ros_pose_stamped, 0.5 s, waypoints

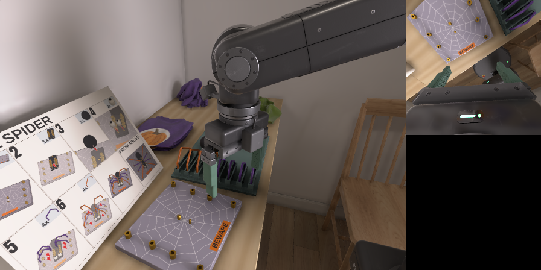R 454 0 176, -2 0 -100, -54 -84 1, 110. Base. Camera 392 351 459, 30 -82 -48, -94 -33 -2
pose: {position: {x: 0.4539, y: 0.0004, z: 0.1759}, orientation: {x: 0.960, y: -0.279, z: -0.008, w: 0.002}}
gripper: {position: 0.1100}
base: {forward: 0.0000, left: 0.0000, turn_left: 0.000}

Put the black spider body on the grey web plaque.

pose: {position: {x: 0.4877, y: -0.0852, z: 0.1754}, orientation: {x: 0.816, y: -0.578, z: -0.011, w: 0.007}}
gripper: {position: 0.0800}
base: {forward: 0.0001, left: 0.0002, turn_left: 0.000}
